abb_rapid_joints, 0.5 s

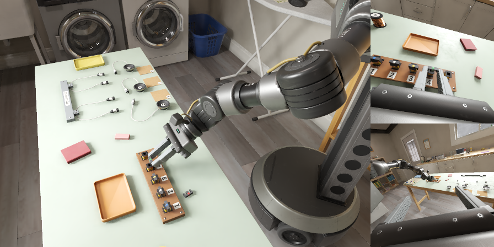R joints 40 43 -21 131 -53 11 -99, 439 -96 315, 15 98 -14, 99 -15 -3, 110. L joints 80 73 -115 100 -25 -58 -39, 537 638 49, 58 58 -57, 71 -71 0, 24. Torso joints 719. Camera 258 1101 654, 28 -70 -66, -93 -37 0
T_ROB_R: MoveAbsJ [39.7,43.4,-20.9,131.2,-52.9,10.5,-98.9], vmax, fine, tool0;
T_ROB_R: g_MoveTo 110.0;
T_ROB_L: MoveAbsJ [80.1,72.7,-115.3,99.6,-24.6,-57.7,-39.1], vmax, fine, tool0;
T_ROB_L: g_MoveTo 24.2;
Set_torso [718.6];

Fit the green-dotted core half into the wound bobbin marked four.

T_ROB_L: MoveAbsJ [79.8,72.6,-115.6,99.2,-23.9,-57.5,-39.6], vmax, fine, tool0;
T_ROB_L: g_MoveTo 0.2;
